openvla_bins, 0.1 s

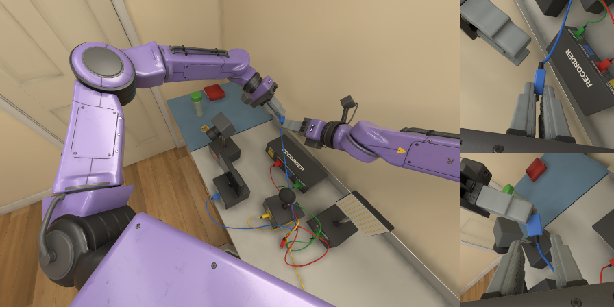R 200 -90 516, -45 -31 84, 85 14 51, 34. L 171 -141 552, 72 61 32, -53 20 82, 11. Base. Camera 709, 0 -58 -81

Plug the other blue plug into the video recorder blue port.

129 128 128 128 128 128 92 129 128 128 128 128 128 0 129 128 128
